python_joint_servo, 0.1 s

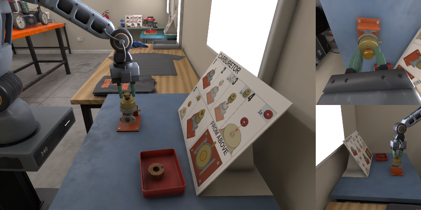R joints -14 12 112 0 55 87, 453 100 136, 2 0 -100, 95 30 1, 34. Torso joints 460. Camera 591 -518 427, -3 87 -48, 100 4 0
arm.servo_j([-0.252, 0.218, 1.947, -0.007, 0.961, 1.525])
arm.gripper.move(0.034)
torso.move(0.460)

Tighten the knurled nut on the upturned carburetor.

arm.servo_j([-0.251, 0.222, 1.942, -0.008, 0.970, 1.047])
